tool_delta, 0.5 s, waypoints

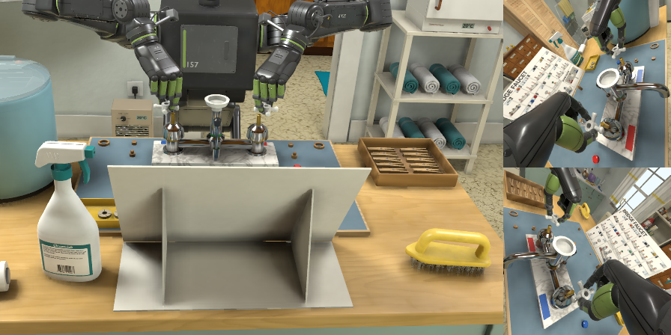R -156 579 1263, 1 100 0, 71 0 -70, 7, tips 15 31 124, 15 61 125, 6 45 63, -10 43 56, -22 42 51. L 72 579 1282, 0 100 0, 62 0 79, 7, tips 18 -31 124, 17 -61 125, 7 -45 62, -10 -43 56, -22 -42 51. Base. Camera 744, 3 50 86, 100 -7 0

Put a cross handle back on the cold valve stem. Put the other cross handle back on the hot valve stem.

R519498508500500500493t503523492i504478491m500500500r500500500l501499501 L519501509500500500493t502477491i502522491m500500500r500500500l500500500 B500500500
